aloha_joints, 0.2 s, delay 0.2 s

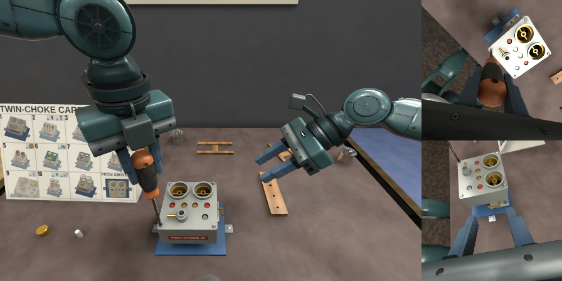R joints 95 62 -94 114 125 -55 -49, 415 -118 219, 1 72 -70, 100 0 1, 43. L joints 143 32 -119 119 131 -75 105, 338 108 292, 0 0 -100, 58 -81 0, 31. Torso joints 378. Base. Head 0 37. Camera 116 0 520, 80 0 -60, 0 -100 0
[2.503, 0.552, -2.086, 2.073, 2.290, -1.303, 1.832, 0.28, 1.664, 1.074, -1.648, 1.989, 2.173, -0.953, -0.849, 0.39, 0.378, 0.000, 0.000, 0.000, -0.002, 0.646]

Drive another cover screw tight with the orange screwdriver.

[2.349, 0.605, -1.922, 2.076, 2.188, -1.408, 0.979, 0.00, 1.665, 1.072, -1.647, 1.987, 2.174, -0.954, -0.847, 0.39, 0.378, 0.000, 0.000, 0.000, -0.002, 0.646]
